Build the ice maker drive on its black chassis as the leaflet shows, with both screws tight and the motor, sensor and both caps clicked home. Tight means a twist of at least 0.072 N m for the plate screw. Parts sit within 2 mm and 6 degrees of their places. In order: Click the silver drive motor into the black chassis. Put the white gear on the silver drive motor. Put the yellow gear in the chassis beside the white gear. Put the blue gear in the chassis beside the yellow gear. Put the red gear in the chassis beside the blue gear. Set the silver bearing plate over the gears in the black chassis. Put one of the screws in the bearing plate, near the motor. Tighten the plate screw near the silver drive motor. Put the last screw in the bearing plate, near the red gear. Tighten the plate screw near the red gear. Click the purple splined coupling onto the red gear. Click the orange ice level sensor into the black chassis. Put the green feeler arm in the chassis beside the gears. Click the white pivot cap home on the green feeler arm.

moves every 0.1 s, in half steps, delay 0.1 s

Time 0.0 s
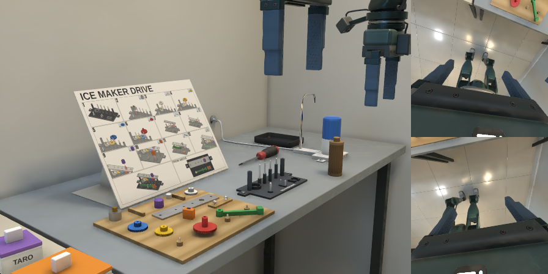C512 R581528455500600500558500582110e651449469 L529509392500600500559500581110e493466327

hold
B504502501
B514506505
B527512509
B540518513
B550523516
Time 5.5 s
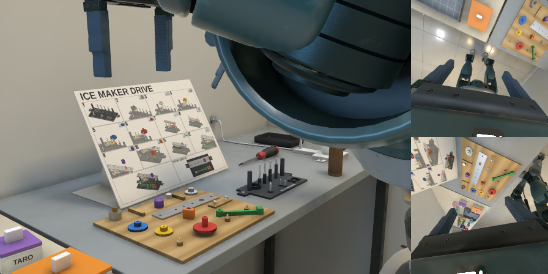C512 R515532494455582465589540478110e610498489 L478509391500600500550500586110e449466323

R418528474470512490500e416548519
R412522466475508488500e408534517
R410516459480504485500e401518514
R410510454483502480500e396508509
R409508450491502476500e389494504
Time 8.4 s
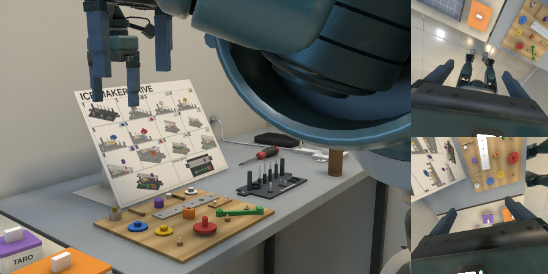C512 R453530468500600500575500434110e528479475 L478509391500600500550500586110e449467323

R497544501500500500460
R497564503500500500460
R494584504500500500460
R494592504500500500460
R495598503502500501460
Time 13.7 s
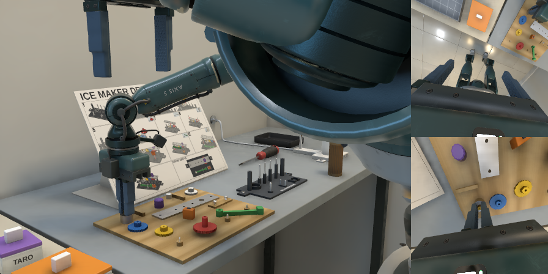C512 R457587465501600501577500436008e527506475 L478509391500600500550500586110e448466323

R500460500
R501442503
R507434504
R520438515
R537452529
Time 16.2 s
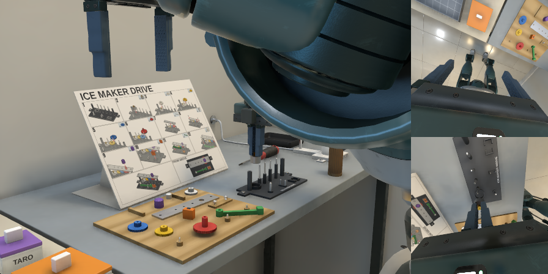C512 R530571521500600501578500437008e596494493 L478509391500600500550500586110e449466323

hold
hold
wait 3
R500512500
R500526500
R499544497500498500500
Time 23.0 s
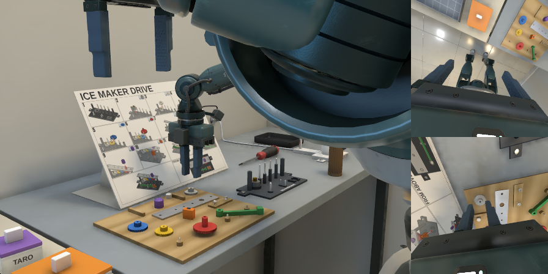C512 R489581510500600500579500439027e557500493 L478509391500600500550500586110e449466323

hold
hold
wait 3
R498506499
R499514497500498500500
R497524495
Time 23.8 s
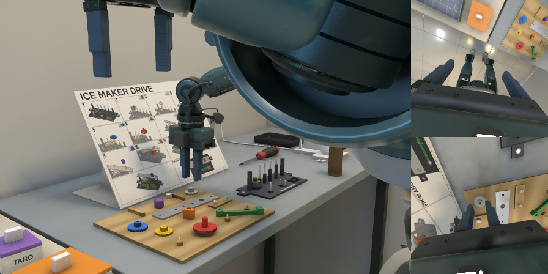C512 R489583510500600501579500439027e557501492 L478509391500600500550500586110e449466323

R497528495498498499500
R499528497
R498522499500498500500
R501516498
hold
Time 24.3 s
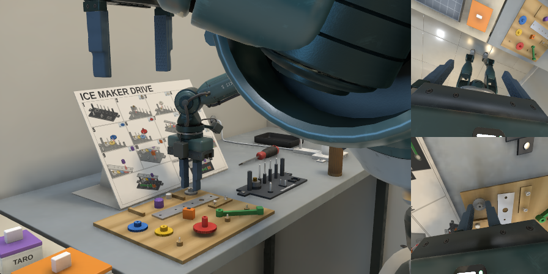C512 R488589509500600500580500440027e555504491 L478509391500600500550500586110e449466323

R502504501
hold
R500500500500500500473
hold
hold
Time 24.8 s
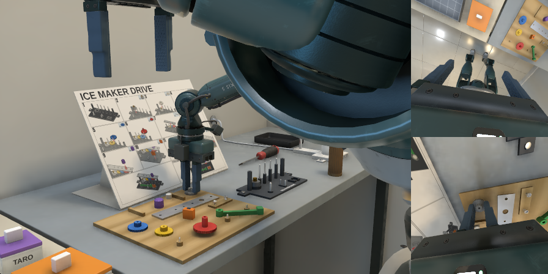C512 R489590509500600500580500440016e555505491 L478509391500600500550500586110e449466323

R499500502
hold
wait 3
R500496500
R500490500
R500476500
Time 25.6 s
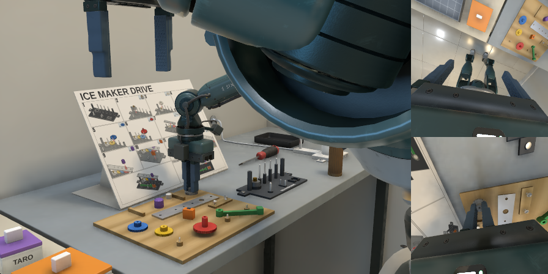C512 R489590509500600500580500440012e555505491 L478509391500600500550500586110e449466323

R500462500
R502444501
R508434502
R525440508e534466511
R544452514500502500500e551470512
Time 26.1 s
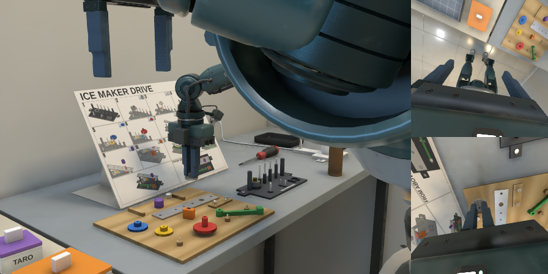C512 R489579509500600500580500440012e559499493 L478509391500600500550500586110e449466323

R570470525e567480513
R587486530
R598498536498502499500
R602500537
R602502537501502498500
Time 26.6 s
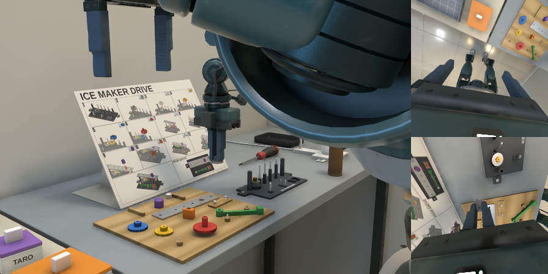C512 R507572516500600500579500439012e577495496 L478509391500600500550500586110e449466323

R596502533501502498500
R583506529
R564510523500502500500
R539512515
R520510509
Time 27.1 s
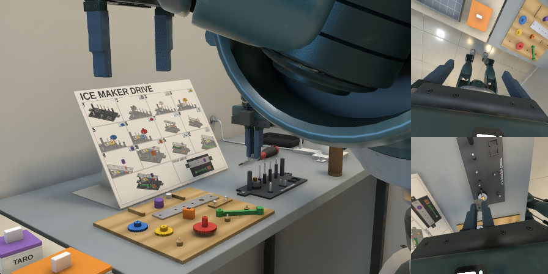C512 R530573524501600500578500438012e595495494 L478509391500600500550500586110e449466323

R508506502
hold
R500500500
hold
hold
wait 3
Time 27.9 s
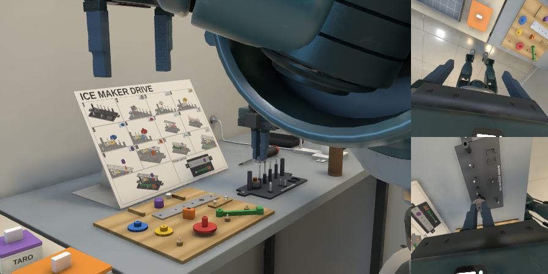C512 R533574525501600500578500437012e597495493 L478509391500600500550500586110e449466323

R500504500
R500506500
R500510500
R500510500500502500500
R500510500
R500506500
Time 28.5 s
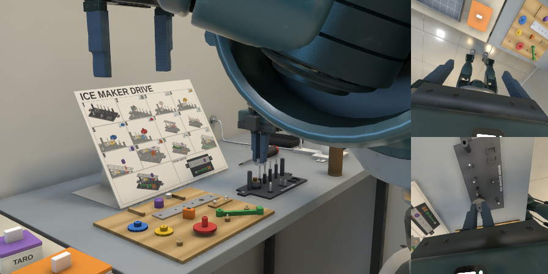C512 R533576525501600500578500437012e596496493 L478509391500600500550500586110e449466323

hold
R500502500
hold
hold
R500508500
R500516500
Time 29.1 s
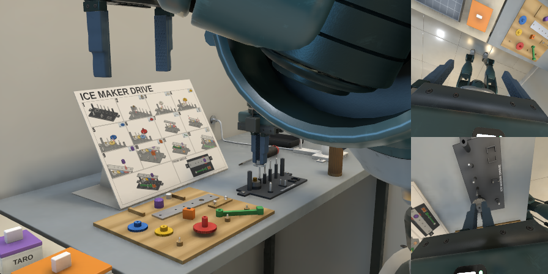C512 R533577525501600500578500437012e596496494 L478509391500600500550500586110e449466323

R500528500
R500532500
R500532500
R500526500
R500518500
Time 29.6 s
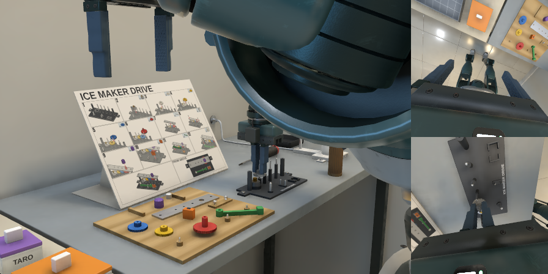C512 R533584525501600500578499437012e594498494 L478509391500600500550500586110e449466323

R500510500
hold
hold
R500502500500500500510
R500502500500500500509
hold
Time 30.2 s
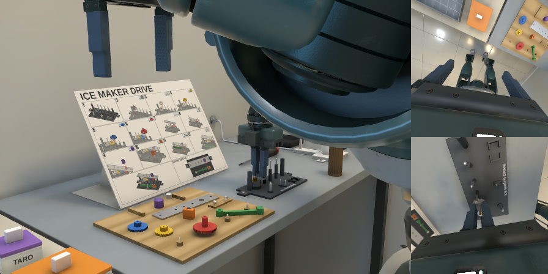C512 R533586525500600500578500437012e593498494 L478509391500600500550500586110e449466323

hold
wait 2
R500494500
R500486500
R500468500
R498452499
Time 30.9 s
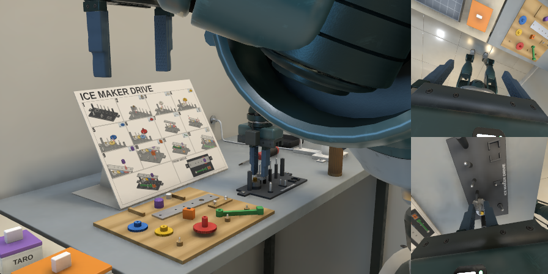C512 R533585525501600500578500437021e594498494 L478509391500600500550500586110e449466323

R492440491
R484438478500500500506
R469450459e499484502
R454468439e484488505
R441486422498498499500e468494509
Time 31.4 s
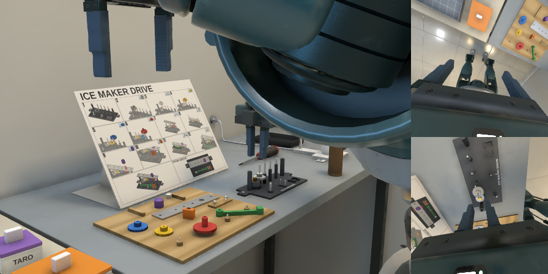C512 R529571520500600501577500437027e597495493 L478509391500600500550500586110e449466323

R434498412e459498510
R429502406e449498509
R429502406e439498508
R429502406e431498505
R431502408e426498501
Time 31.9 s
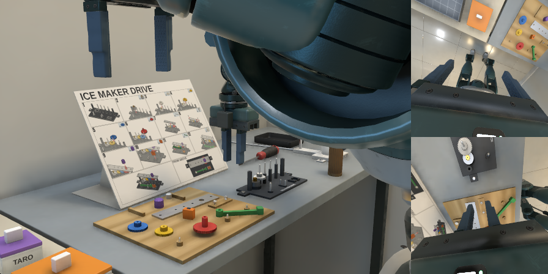C512 R513569498501600500578500437027e585494495 L478509391500600500550500586110e449466323

R431504408e420502500
R429502406e414502493
R430502404500498500500e411500488
R431502406
R431504408
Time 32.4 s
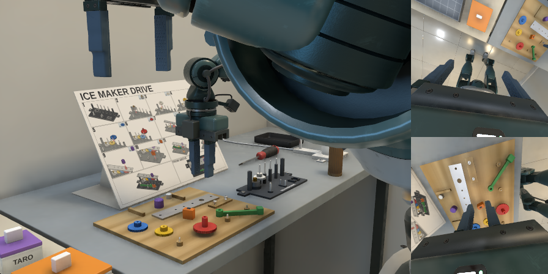C512 R495570474501600500578500438027e564494494 L478509391500600500550500586110e449466323

R433506413
R444518427
R459532445
R476544465
R487546483
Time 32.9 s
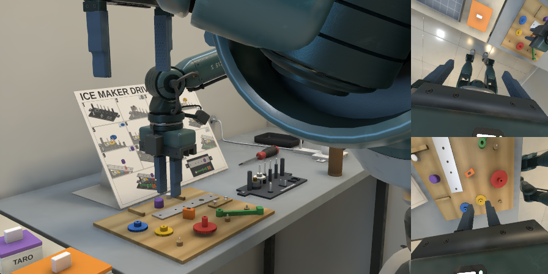C512 R480574454501600501578500438027e543497487 L478509391500600500550500586110e449466323

R496540494
R500526500
R500512500
R500504500
hold
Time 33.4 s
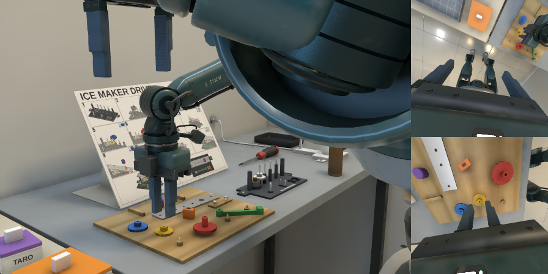C512 R478582451501600500578500438027e540501485 L478509391500600500550500586110e449466323

hold
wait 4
R500506500
R500514500500498500500
R500524500
R498528499
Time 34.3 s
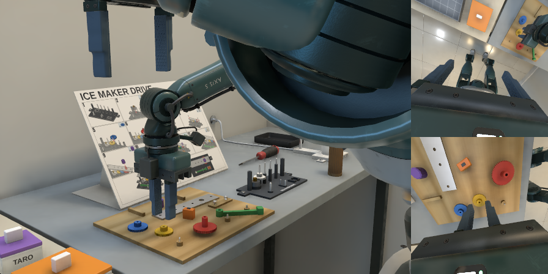C512 R478584451500600500579500438027e540502485 L478509391500600500550500586110e449466323

R500528500
R500522500e495504496
R500514500
R500506500
R500504500
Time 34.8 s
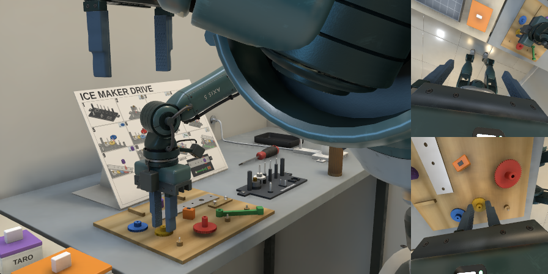C512 R478589451500600500579500439027e538504484 L478509391500600500550500586110e449466323

hold
R500500500500498500473
hold
hold
hold
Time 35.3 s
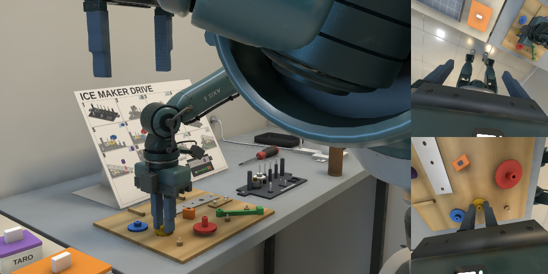C512 R478590451500600500580500440015e539505484 L478509391500600500550500586110e449466323

hold
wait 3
R500496500
R500490500
R500474500
R500460500
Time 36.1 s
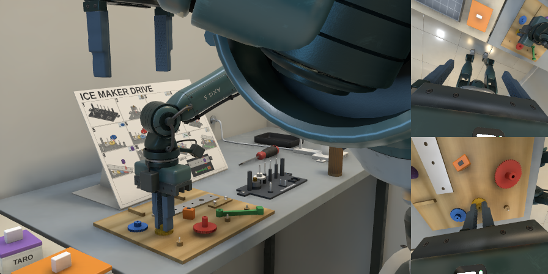C512 R478589451500600500580500440012e539504484 L478509391500600500550500586110e449466323

R503442503
R507434511
R519440525
R534454545
R548474566500502500500
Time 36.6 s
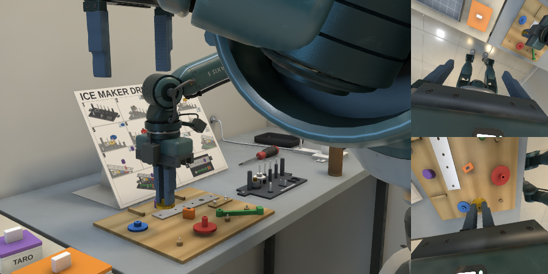C512 R481574455500600501580500439012e546496489 L478509391500600500550500586110e449466323

R560488580
R568498589
R569500592e589492522
R569502592e585490517
R569500592
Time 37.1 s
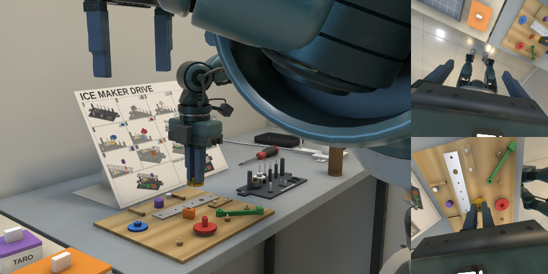C512 R495572474500600500579500439012e564495494 L478509391500600500550500586110e449466323

R569500592500502500500
R567500591
R569500592
R569500592
R569500592501502498500
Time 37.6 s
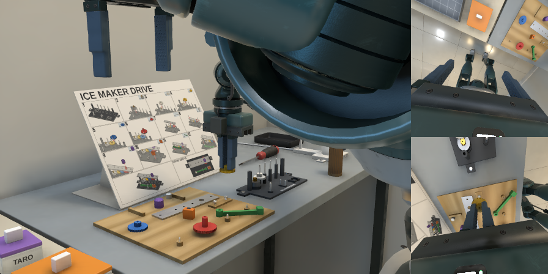C512 R513572497500600500579500438012e585494495 L478509391500600500550500586110e449466323

R568500589
R568500589
R565502586
R556508575
R542512558
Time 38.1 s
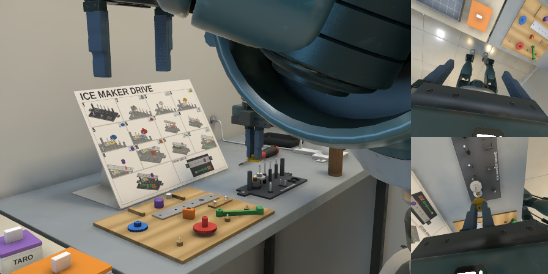C512 R530572521501600500578499438012e597495493 L478509391500600500550500586110e449466323

R526510536502502501500
R515510519
hold
hold
hold
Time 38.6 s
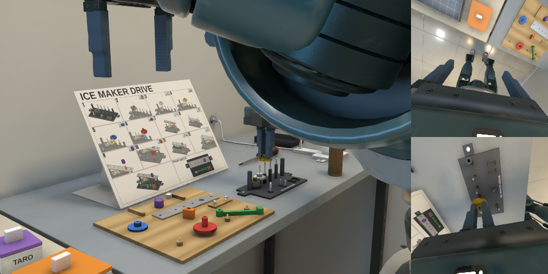C512 R537574530500600500578500437012e598496493 L478509391500600500550500586110e449466323

hold
R500500500
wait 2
R500502500
R500506500
R500510500
R500510500e494494504
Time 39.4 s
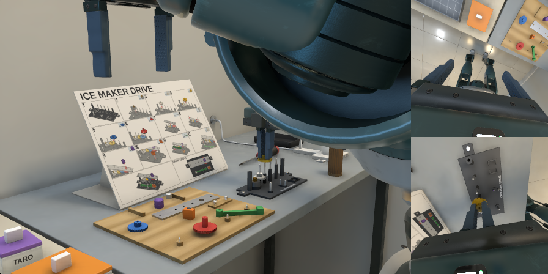C512 R537575530500600500578500437012e598496493 L478509391500600500550500586110e449466323

R500508500
R500504500
R500504500
hold
hold
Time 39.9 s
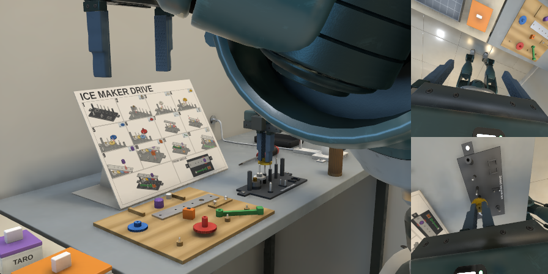C512 R537577530500600500578500437012e597495493 L478509391500600500550500586110e449466323

hold
R500506500
R500514500
R500524500
R500530500
R500526500
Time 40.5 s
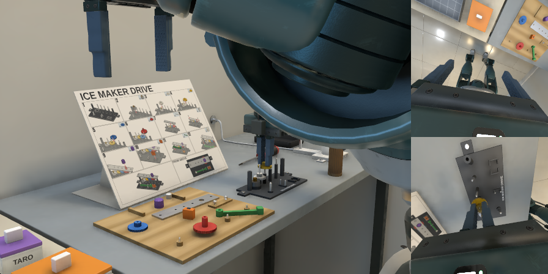C512 R537580530501600500578500437012e596496493 L478509391500600500550500586110e449466323

R500520500
R500512500
R500508500
hold
hold
hold
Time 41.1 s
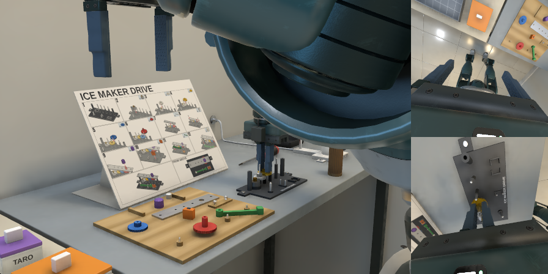C512 R537584530500600500578500437012e595497494 L478509391500600500550500586110e449466323

R500504500500500500510
R500504500500500500509
hold
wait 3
R500494500
R500484500
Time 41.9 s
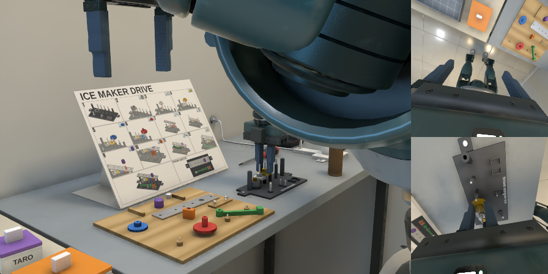C512 R537584530500600500578500437021e595497494 L478509391500600500550500586110e449466323

R500468500
R499454497
R489444488
R478444476498498499506
R458458459
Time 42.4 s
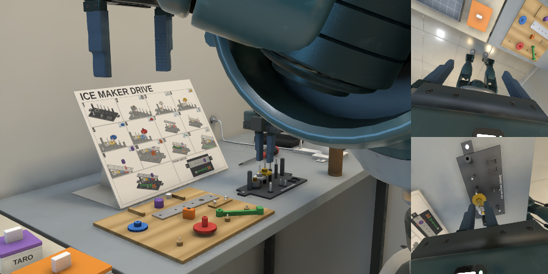C512 R536576529500600500577500437021e597495493 L478509391500600500550500586110e449466323

R442474444
R428490429
R422498422
R419502419e440494510
R419502419e432494510
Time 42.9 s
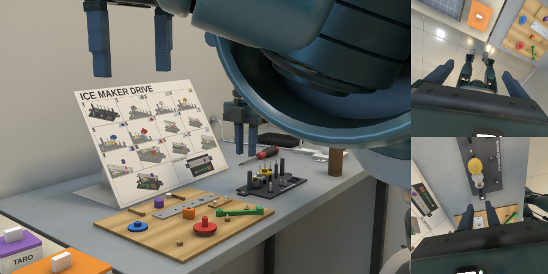C512 R521569514501600500578499437027e591494495 L478509391500600500550500586110e449466323

R419502419e431496505
R421504420e427500500
R417502419e419498497
R417502419
R419502419
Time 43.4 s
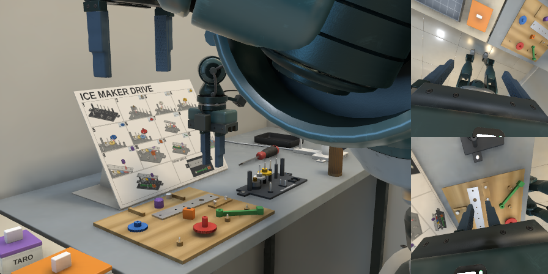C512 R500570493501600500578499438027e572493495 L478509391500600500550500586110e449466323

R421502420500498500500
R419500419
R419500419
R421504420
R426508424e415504458
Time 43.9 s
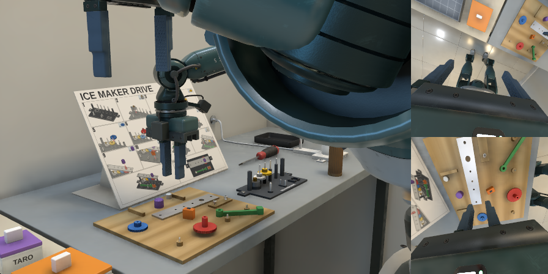C512 R479570472501600500578499438027e549495490 L478509391500600500550500586110e449466323

R436518437
R451530455
R471544472
R488548486
R497538497
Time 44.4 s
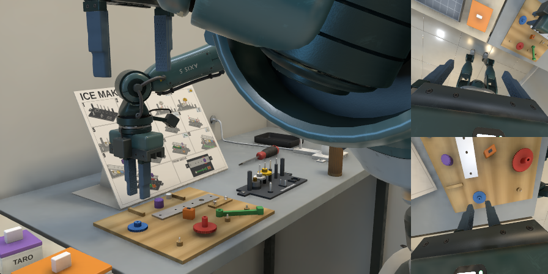C512 R465576457501600500579499438027e532499480 L478509391500600500550500586110e449466323

R500526500
R499514502
R500506500
hold
hold
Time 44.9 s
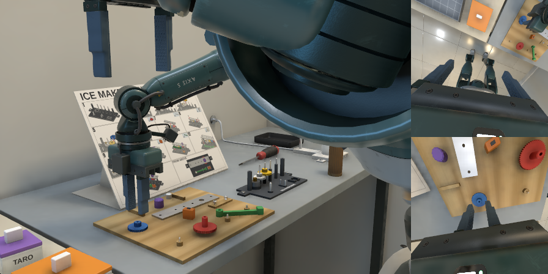C512 R464582457501600500579500438027e531502479 L478509391500600500550500586110e449466323

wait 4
R500506500
R500512500500498500500
R500522500
R499528502500498500500
R500530500
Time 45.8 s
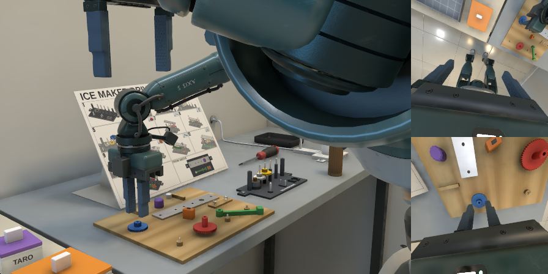C512 R464585457501600500579500439027e531503479 L478509391500600500550500586110e449466323

R500524500
R500514500
R500508500
hold
hold
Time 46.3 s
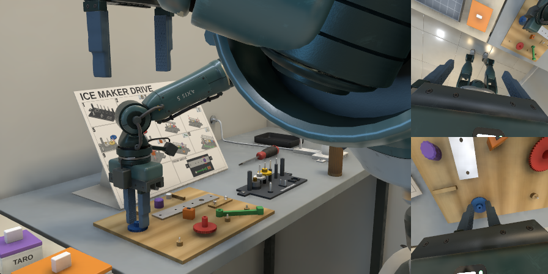C512 R464590457501600500579500439027e530506478 L478509391500600500550500586110e449466323

R500500500500500500473
hold
hold
hold
hold
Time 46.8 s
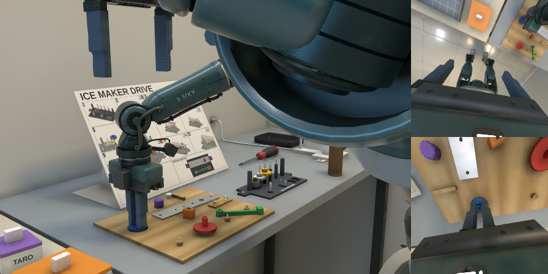C512 R464590457501600500580500439012e530506478 L478509391500600500550500586110e449466323

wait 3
R500496500
R500488500
R500474500
R500458500
R503442503
